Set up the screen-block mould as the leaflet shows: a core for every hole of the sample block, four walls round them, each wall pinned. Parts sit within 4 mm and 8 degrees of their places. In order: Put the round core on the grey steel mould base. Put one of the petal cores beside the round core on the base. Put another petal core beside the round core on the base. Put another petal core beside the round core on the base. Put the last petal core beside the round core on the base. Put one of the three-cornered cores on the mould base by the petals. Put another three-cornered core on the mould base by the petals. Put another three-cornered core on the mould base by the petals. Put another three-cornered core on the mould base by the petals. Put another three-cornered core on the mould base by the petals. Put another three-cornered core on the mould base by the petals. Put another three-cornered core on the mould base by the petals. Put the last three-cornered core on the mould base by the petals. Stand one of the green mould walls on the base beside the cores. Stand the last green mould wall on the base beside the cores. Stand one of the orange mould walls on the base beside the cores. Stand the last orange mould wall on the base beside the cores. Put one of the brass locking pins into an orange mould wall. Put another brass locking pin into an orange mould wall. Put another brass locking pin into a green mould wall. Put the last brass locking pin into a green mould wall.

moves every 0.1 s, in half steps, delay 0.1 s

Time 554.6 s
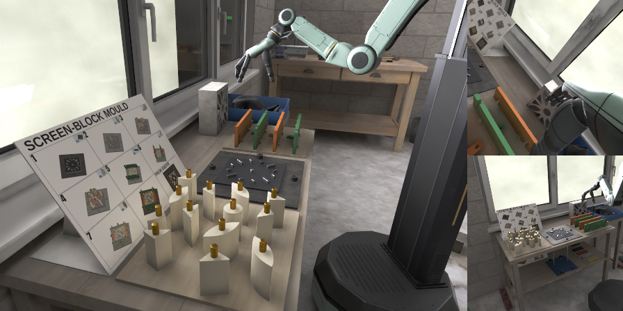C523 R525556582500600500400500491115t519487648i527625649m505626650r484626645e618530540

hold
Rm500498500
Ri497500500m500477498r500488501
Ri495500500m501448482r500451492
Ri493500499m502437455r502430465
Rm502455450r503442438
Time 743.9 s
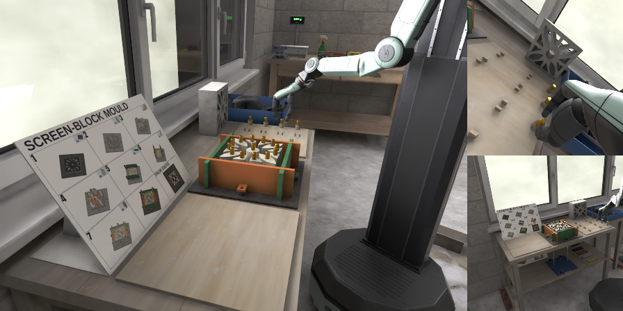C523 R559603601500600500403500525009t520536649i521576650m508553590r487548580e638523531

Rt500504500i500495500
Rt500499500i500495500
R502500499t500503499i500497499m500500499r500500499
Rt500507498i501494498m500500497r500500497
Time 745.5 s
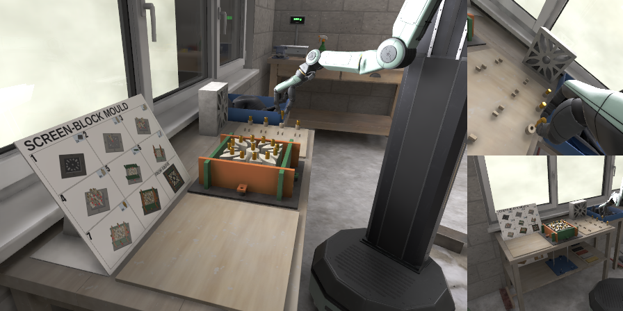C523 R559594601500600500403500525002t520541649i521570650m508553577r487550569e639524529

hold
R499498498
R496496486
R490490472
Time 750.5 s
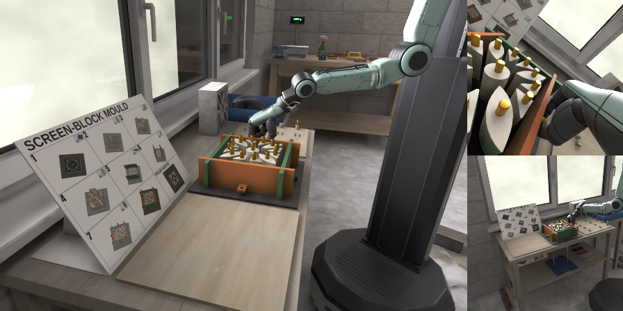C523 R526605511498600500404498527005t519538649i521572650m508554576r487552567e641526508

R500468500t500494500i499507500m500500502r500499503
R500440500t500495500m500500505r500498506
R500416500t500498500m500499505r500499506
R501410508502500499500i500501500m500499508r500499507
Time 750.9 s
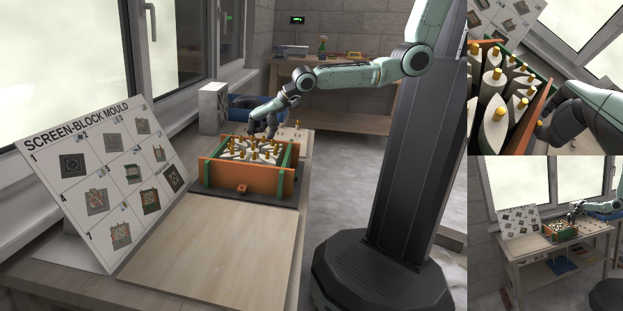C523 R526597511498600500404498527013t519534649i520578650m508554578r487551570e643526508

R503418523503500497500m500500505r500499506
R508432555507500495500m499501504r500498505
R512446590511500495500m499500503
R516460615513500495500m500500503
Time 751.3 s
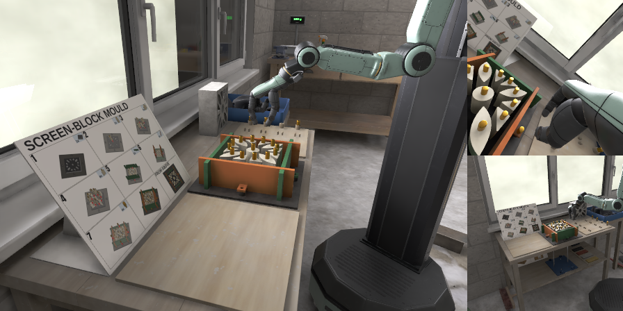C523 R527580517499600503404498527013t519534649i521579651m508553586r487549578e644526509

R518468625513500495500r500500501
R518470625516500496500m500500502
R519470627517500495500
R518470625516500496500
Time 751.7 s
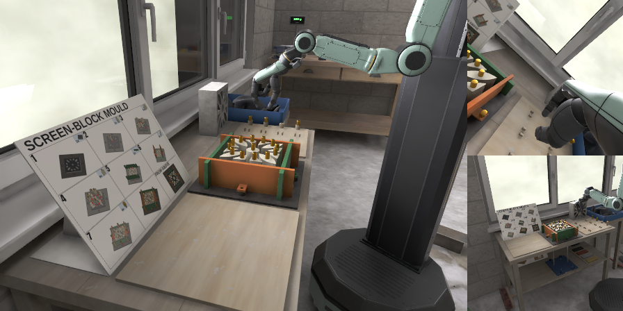C523 R531572543502599513404498526013t519534649i521579651m508553589r487548580e643526511

R519470627516500496500
R519472627517500495500
R519472627517500493500
R519472620515500494500
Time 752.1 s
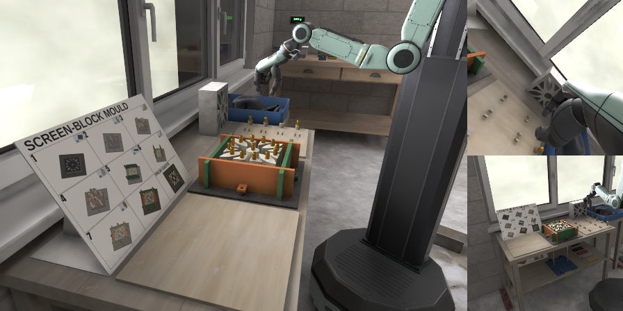C523 R536565572505597523403499526013t519534649i521579651m508553589r487548580e639525516

R518472614516500496500
R515476596514500496500
R511480576510500498500
R507488551507500497500
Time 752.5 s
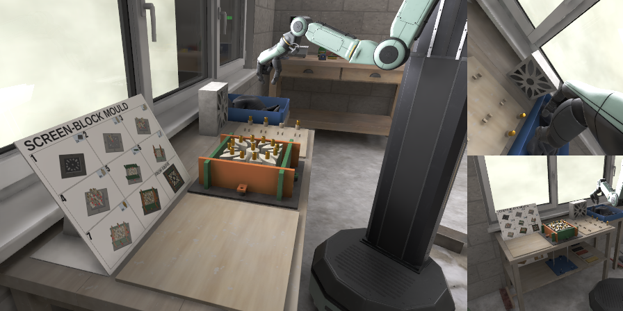C523 R540559597508594533403500525013t519534649i521579651m508553589r487548580e633523525

R504492531506500498500
R503498512
hold
R500500500
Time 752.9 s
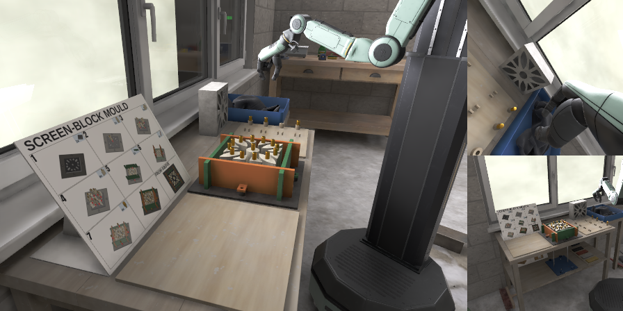C523 R541558605510593536403500525013t519534649i521579651m508553589r487548580e631522528

hold
hold
R500506500e502508499
R500518500e502518499
R502530499e502532499
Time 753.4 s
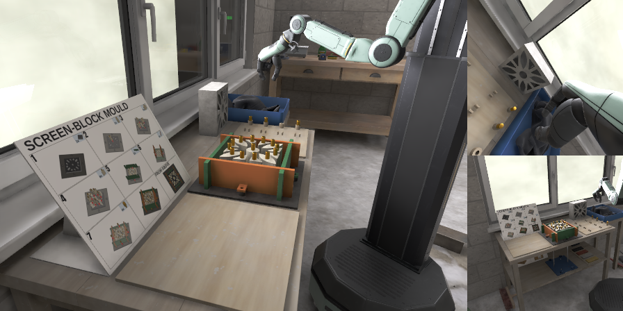C523 R541558605510593536403500525013t519534649i521579651m508553589r487548580e631523528

R500540500e502540499
R500550500e502542499
R500548500e502540499
R500542500e502540499
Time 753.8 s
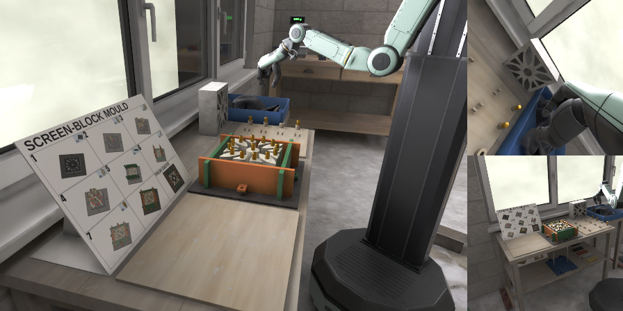C523 R541567605510593536403500525013t519534649i521579651m508553589r487548580e631530528

R500540500e502540499
R500540500e502540499
R500536500e500540500
R500540500e500540500
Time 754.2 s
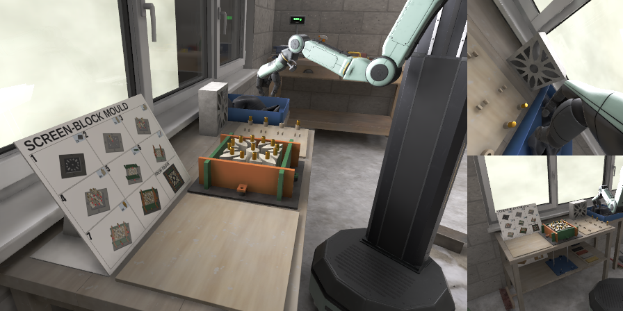C523 R541577605510593536403500525013t519534649i521579651m508553589r487548580e631539527

R500540500e502540499
R500538500e502540499
R500538500e500540500
R500538500e500540500
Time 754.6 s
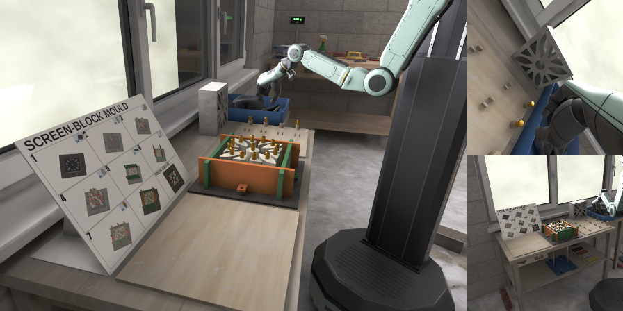C523 R541585605510593536403500525013t519534649i521579651m508553589r487548580e631548527

R500538500e500540500
R500536500e500540500
R500528500e498540501
R500516500e498528501
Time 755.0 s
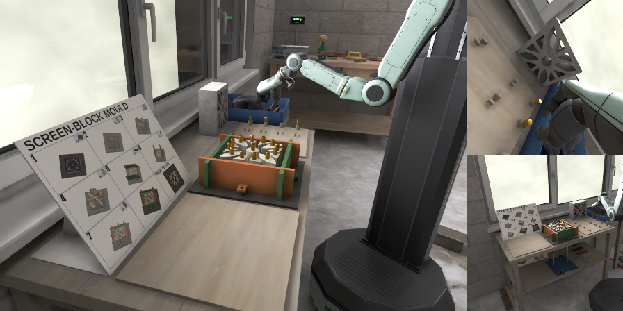C523 R541594605510593536403500525013t519534649i521579651m508553589r487548580e631557528

hold
hold
hold
hold
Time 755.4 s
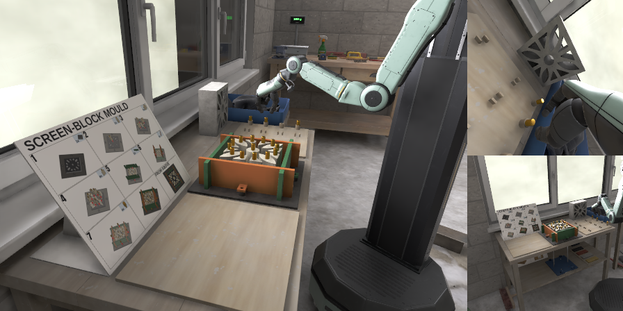C523 R541596605509593536403500525013t519534649i521579651m508553589r487548580e631560528

R499510498
R499520498
R499530498
R500536500t500502500i500496500
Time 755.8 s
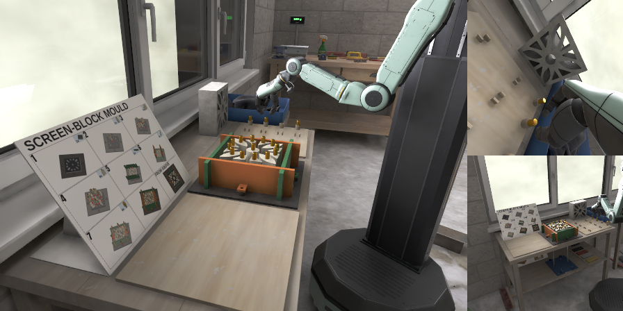C523 R541598605510593536403500525013t519534649i521579651m508553589r487548580e631561528

R500532500t500505500i500493500
R500520500t500505500
R499510498t500505500i501493500
Rt500504500i501493500
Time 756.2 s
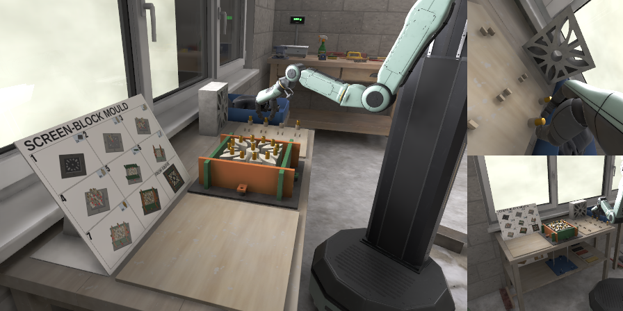C523 R541604605510593536403500525006t519538649i521573651m508553589r487548580e632561527

Rt501500500i500497500
Rt501504499i501494498m500500499r500500499
Rt501509497i502490496m500500496r500500497
Rt501513496i502488495r500500496
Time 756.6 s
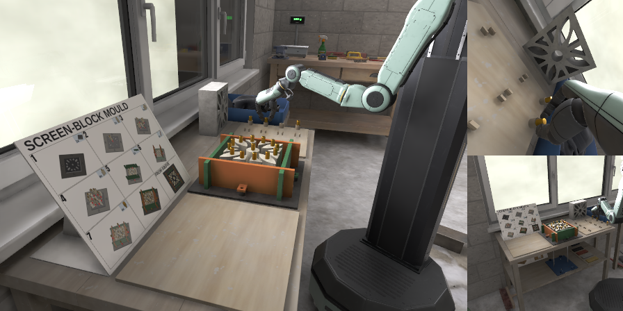C523 R541604605510593536403500525004t519538649i521570651m508553589r487548580e632561527

Ri502489496m500500496r500500496
R500498500i502488496m500500496r500500496
R500490500m500500496r500500497
R500478500m500500496r500500497
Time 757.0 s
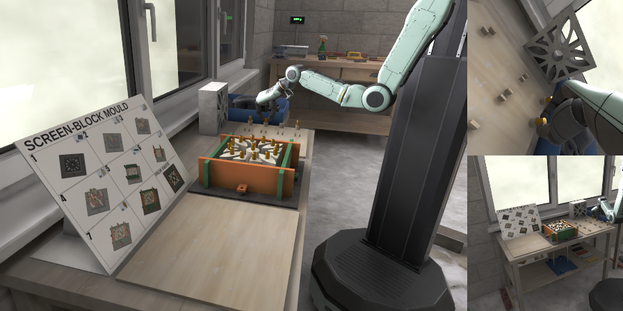C523 R541605605510593536403500525002t519540648i522570650m508553584r487548575e632561527

R500464500m500500496r500501497
R500456500
R500464500m500500497r500501497
R500476500
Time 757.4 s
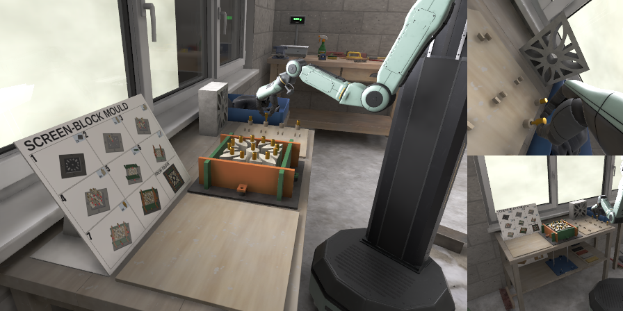C523 R541598605509593536403500525002t519540648i522570650m508553579r487549571e631561527

Rm500501497r500501498
hold
R500500500t502512497r499502499
hold
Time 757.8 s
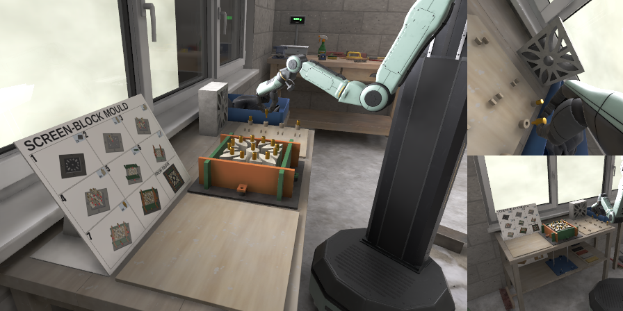C523 R541595605510593536403500525003t519540648i522570650m508554576r487550568e630560528

R499498498
R499494487
R494488470
R488478440500496500500
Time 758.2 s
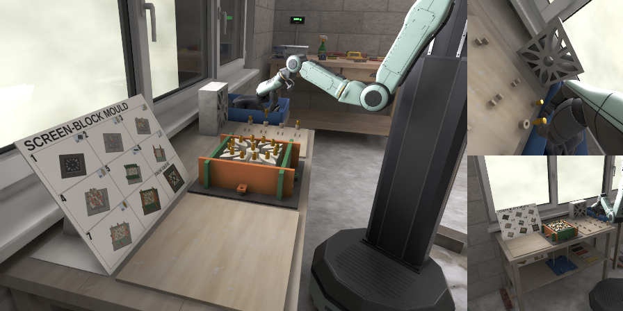C523 R541594604510593536403500525003t520540649i522570650m508554576r486552568e631560527

R483470414
R481464393500496500500
R478458381500494500500
R475456376500494500500
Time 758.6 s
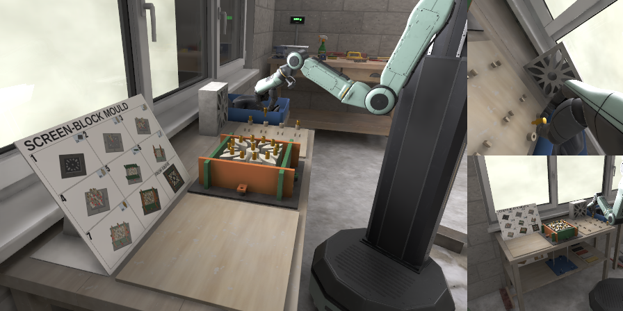C523 R537588586508593537403500523003t520540649i522570650m508554576r486552568e632562521

R473458375500494500500
R475464374498494501500
R474470372498494501500
R476478371500494500500
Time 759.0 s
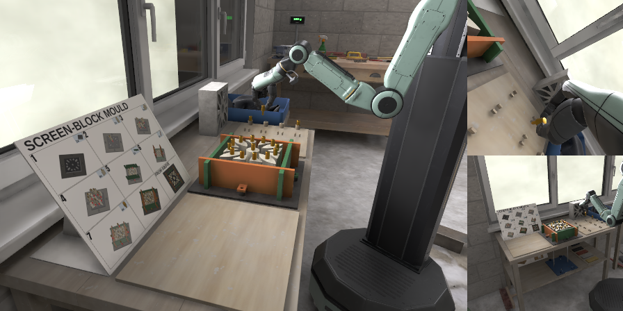C523 R531579559506592538402499518003t520540649i522570650m508554576r486552568e633563515

R475484369499494498500
R472490368497494499500
R472492368498494501500
R472496368498492501500
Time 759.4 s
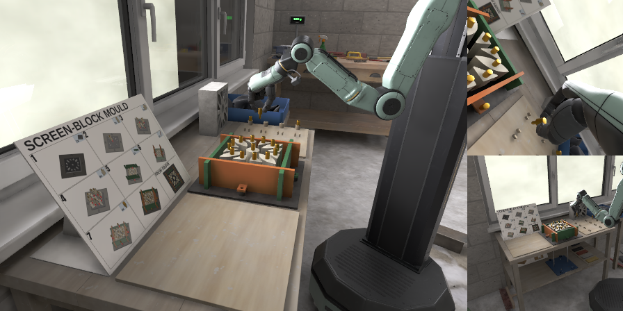C523 R526575530504592538401499514003t520540649i522570650m508554576r486552568e629562508

R475498369498492501500
R475498369498494501500
R472500368498494501500
R473500370498494501500
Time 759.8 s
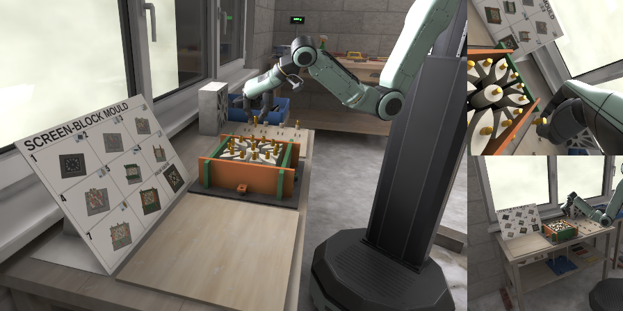C523 R520574501502592538400498509003t520540649i522570650m508554576r486552568e623560500

R475500369498494501500
R475500369498494501500
R475500369500494500500
R475500376498494501500
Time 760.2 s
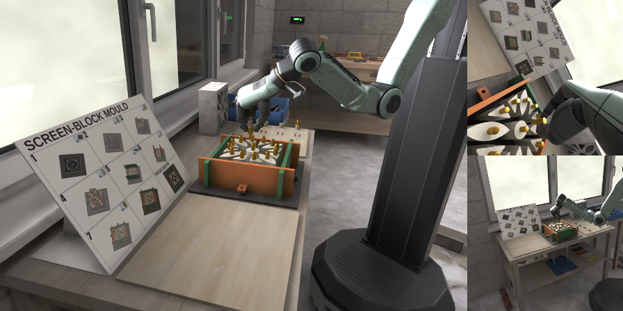C523 R514574472500592539400498505003t520540649i522570650m508554576r486552568e614555488

R477504384498494501500
R480520408
R487538438
R495556472
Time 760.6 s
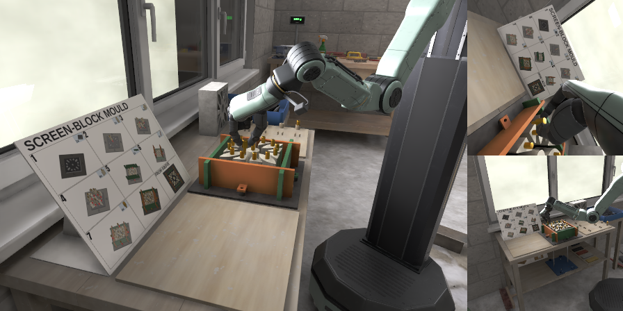C523 R508576447499592539400498502003t520540649i522570650m508554576r486552568e607547476

R498568496
R501572506
R501566508498498501500
R502550506
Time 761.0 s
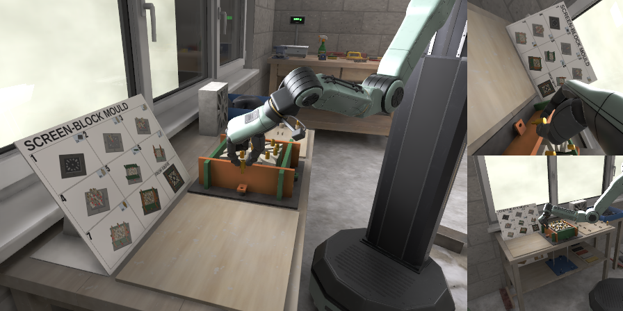C523 R508590443499592539400498502003t520540649i522570650m508554576r486552568e608547475

R502532504
R501516502
hold
hold
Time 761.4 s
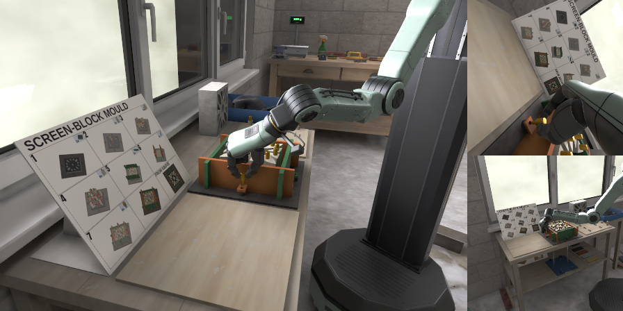C523 R508598444498592539400498501003t520540649i522570650m508554576r486552568e609549476

hold
R499502503
R497506503
R499508503
R500508500
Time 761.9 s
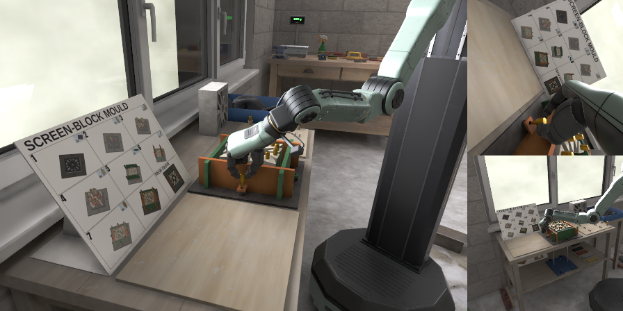C523 R508599445498592538400498501003t520540649i522570650m508554576r486552568e609549476

R500510500
R500510500
R500508500
R500508500
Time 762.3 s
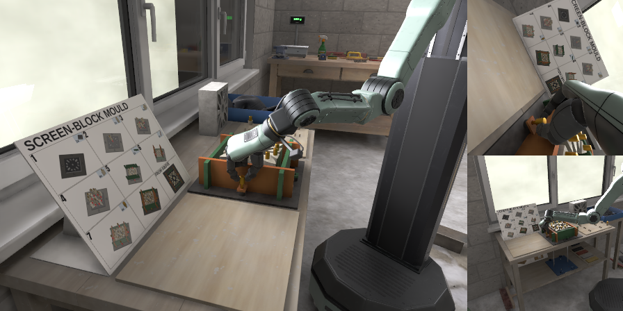C523 R508601445498592538400498501003t520540649i522570650m508554576r486552568e609549476

R500510500
R500510500
R500510500
R500508500
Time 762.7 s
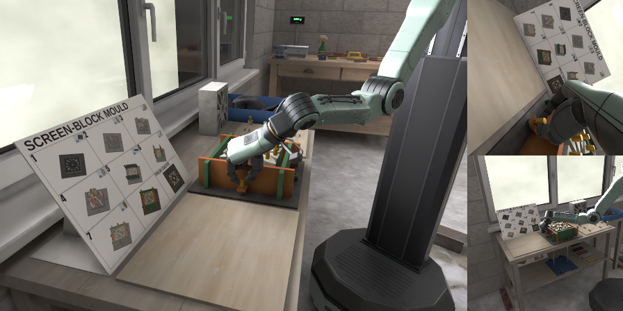C523 R508603445498592538400498501003t519540649i522570650m508554576r486552568e609549476

R500506500
hold
hold
hold
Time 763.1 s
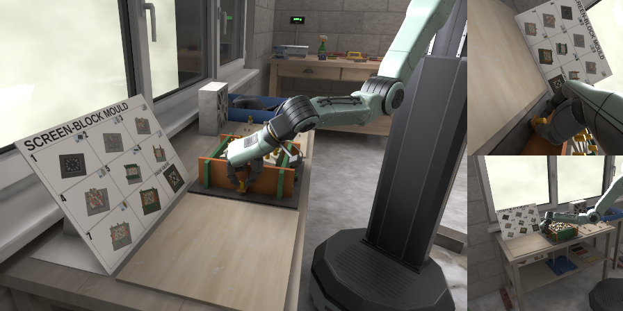C523 R508605445498592538400498501003t519540649i522570650m508554576r486552568e609549476

R498502501t502506498i501494498
Rt501500500i500499500
Rt500499500i500501500
R500502500
R500502500502500499500t500500499i500501500
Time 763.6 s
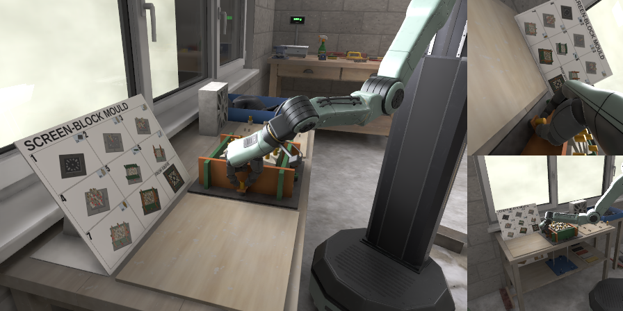C523 R507605445498592538400498501005t520538649i522571651m508554576r486552568e609549476

R500498500t500499500i500502500
R502486499t500495500i499506500m500500501r500500501
R502468499t500494500i499507499m500500502r500498505
R500440500t500496500i499505500m500498508r501497508
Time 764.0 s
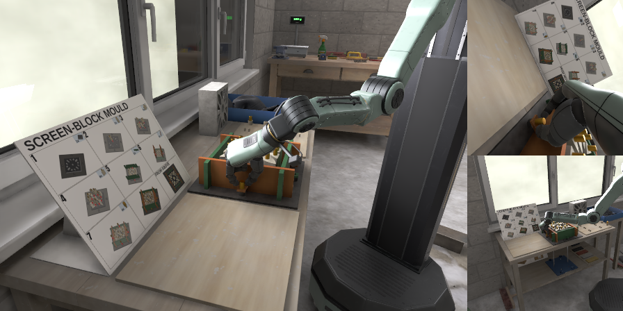C523 R508604445499592539400498501008t519536649i522573650m508554576r486552568e609549476

R499416503t500499500m500499505r501497508
R500412511t500501500m500499508r500499506
R501422523500502500500m500500506r500500504
R504446555497502499500m500500506
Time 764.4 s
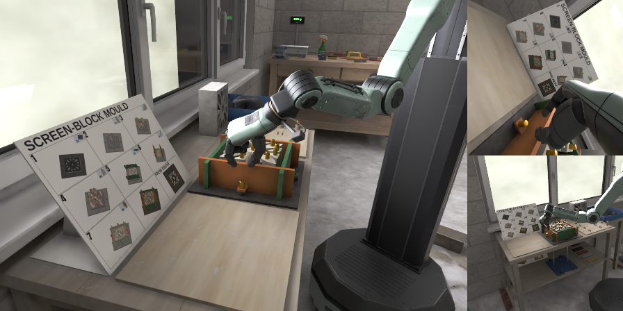C523 R508588446498592539400498501014t519533648i521579650m508552583r487548577e608548476

R507468588497504499500
R510488615496506500500m500500502
R511498628493506499500
R512502634493506499500
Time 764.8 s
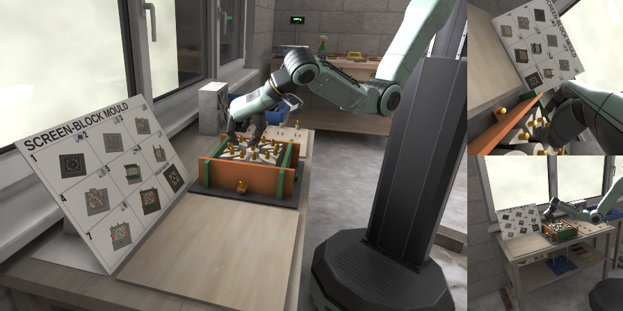C523 R509580463499593536400497503013t519534648i521579650m508552589r487549579e612553485

R511500632493506499500
R513502632493506499500
R512502630494506501500
R510502631494506501500
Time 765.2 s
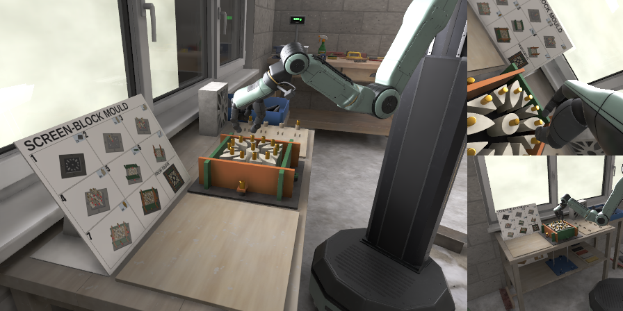C523 R512580492501596529400499507013t519534648i521579650m508552589r487549579e618558498

R511500632494506501500
R513502632494506501500
R512504630494506501500
R512508630494506501500
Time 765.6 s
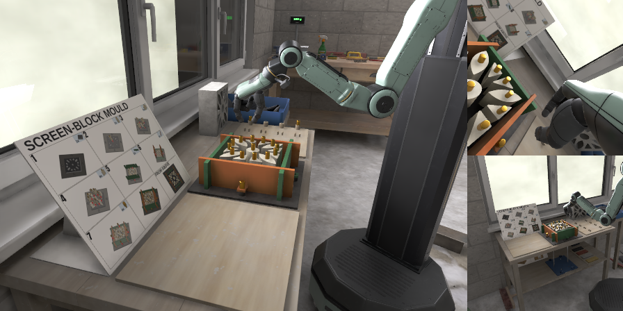C523 R515580521501597524401499511013t519534648i521579650m508552589r487549579e622560508

R512512630494506501500
R512516630494506501500
R512518630494506501500
R511522628494506501500
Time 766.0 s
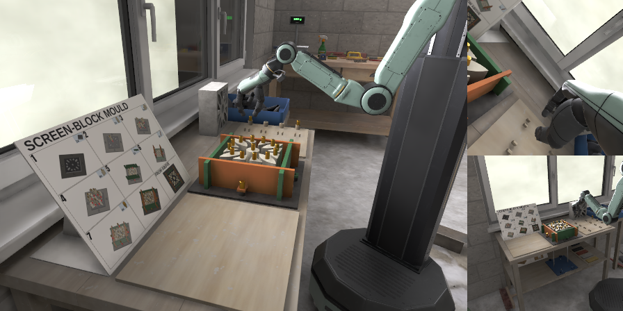C523 R517583549502598518401499516013t519534648i521579650m508552589r487549579e623560517

R511524628494508501500
R511526628494508502500
R511526628494506502500
R511526623494506502500
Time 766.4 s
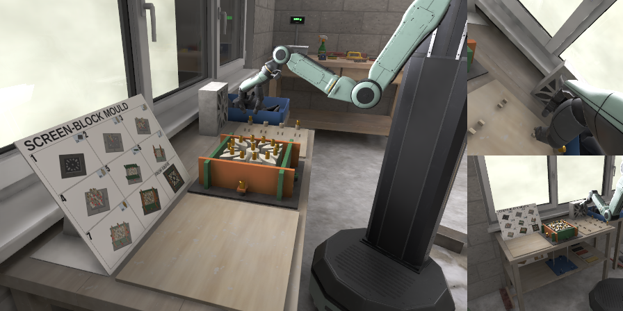C523 R520588578502599512402500521013t519534648i521579650m508552589r487549579e620557528

R510524615494506502500
R508522596496504502500
R508516575498504501500
R506510550498502501500
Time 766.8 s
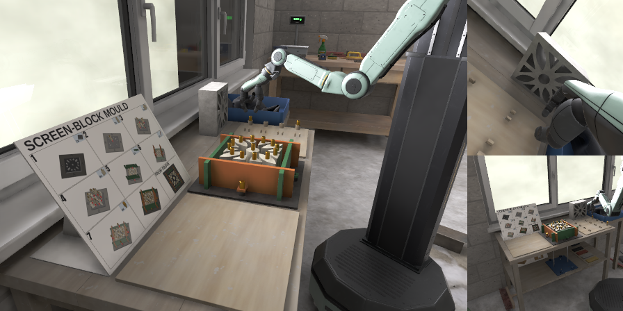C523 R522594603502600506403500524013t519534648i521579650m508552589r487549579e616552541

R502506530
R501502513
hold
R499500498500502500500
